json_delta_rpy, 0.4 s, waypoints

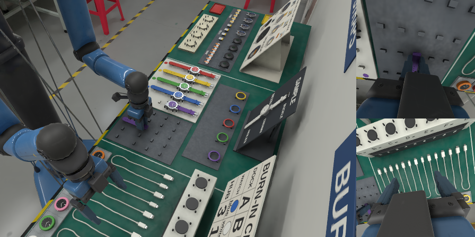R 527 -227 191, 39 0 -92, -2 -100 0, 94. L 378 127 18, 0 0 -100, 7 -100 0, 19. Camera 796 -383 858, -29 56 -78, 88 48 2

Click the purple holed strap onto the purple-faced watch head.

{"left": {"position": {"x": 0.1, "y": 16.2, "z": 23.5}, "rotation": {"roll": 0.0, "pitch": -0.1, "yaw": 0.0}, "grip": 0.00}}
